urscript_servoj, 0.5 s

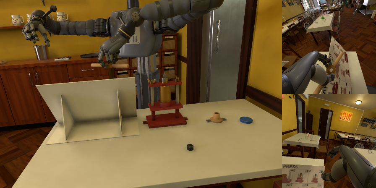R joints 109 81 -97 117 -83 36 -147, 527 -248 435, 20 54 -81, 93 15 34, 59, tips 15 10 124, 24 84 125, 6 84 125, -10 40 66, -22 39 60. L joints 112 48 -111 118 97 -39 42, 463 58 327, -25 -30 -92, -83 56 4, 27, tips 15 -25 124, 24 -68 125, 5 -67 124, -10 -43 56, -22 -42 51. Torso joints 740. Camera 1173 524 465, -86 -39 -33, -39 92 -6
servoj([1.8997, 1.4193, -1.6917, 2.0497, -1.4460, 0.6225, -2.5685]) # right
rq_move(97) # right
set_thumb([0.015, 0.010, 0.124]) # right
set_index([0.024, 0.084, 0.125]) # right
set_middle([0.006, 0.084, 0.125]) # right
set_ring([-0.010, 0.040, 0.066]) # right
set_little([-0.022, 0.039, 0.060]) # right
servoj([1.9485, 0.8352, -1.9406, 2.0527, 1.6969, -0.6789, 0.7299]) # left
rq_move(182) # left
set_thumb([0.015, -0.025, 0.124]) # left
set_index([0.024, -0.068, 0.125]) # left
set_middle([0.005, -0.067, 0.124]) # left
set_ring([-0.010, -0.043, 0.056]) # left
set_little([-0.022, -0.042, 0.051]) # left
set_torso([0.740])

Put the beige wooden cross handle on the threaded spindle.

servoj([1.9011, 1.4192, -1.6908, 2.0500, -1.4464, 0.6247, -2.5671]) # right
rq_move(98) # right
set_thumb([0.015, 0.009, 0.124]) # right
set_ring([-0.010, 0.041, 0.066]) # right
set_little([-0.021, 0.039, 0.059]) # right
servoj([1.9845, 0.8427, -1.9430, 2.1989, 1.6425, -0.6697, 0.8257]) # left
rq_move(221) # left
set_thumb([0.019, -0.054, 0.114]) # left
set_index([0.022, -0.052, 0.120]) # left
set_middle([0.005, -0.054, 0.120]) # left
set_little([-0.021, -0.042, 0.052]) # left
set_torso([0.739])
